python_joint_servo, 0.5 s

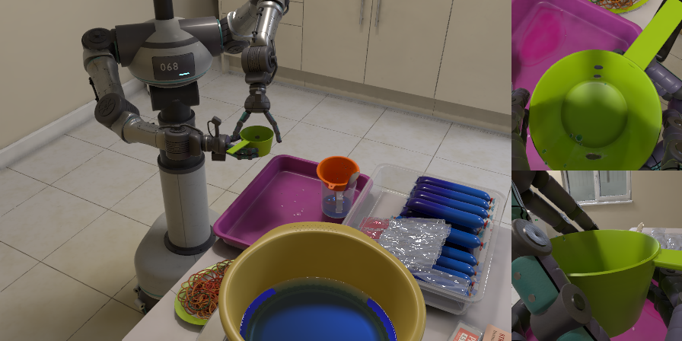R joints 64 0 122 49 133 31 -172, 478 129 159, 32 95 0, 95 -32 1, 59, tips 0 -36 96, 8 36 97, -8 33 97. L joints 137 18 26 88 -47 -27 109, 476 134 174, 55 -18 -82, -31 -95 0, 83, tips 0 50 96, 8 -49 97, -8 -50 97. Torso joints 217. Camera 1437 -108 755, -80 20 -56, 25 97 -2
right.servo_j([1.124, -0.002, 2.125, 0.862, 2.322, 0.545, -3.002])
right.gripper.move(0.059)
right.move_thumb(0.000, -0.036, 0.096)
right.move_index(0.008, 0.036, 0.097)
right.move_middle(-0.008, 0.033, 0.097)
left.servo_j([2.396, 0.306, 0.453, 1.533, -0.826, -0.463, 1.907])
left.gripper.move(0.083)
left.move_thumb(0.000, 0.050, 0.096)
left.move_index(0.008, -0.049, 0.097)
left.move_middle(-0.008, -0.050, 0.097)
torso.move(0.217)

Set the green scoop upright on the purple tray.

right.servo_j([1.124, -0.002, 2.126, 0.862, 2.322, 0.546, -3.004])
right.gripper.move(0.044)
right.move_thumb(0.000, -0.020, 0.096)
right.move_index(0.008, 0.025, 0.097)
right.move_middle(-0.008, 0.022, 0.096)
left.gripper.move(0.074)
left.move_thumb(0.000, 0.043, 0.096)
left.move_index(0.008, -0.042, 0.097)
left.move_middle(-0.008, -0.041, 0.097)
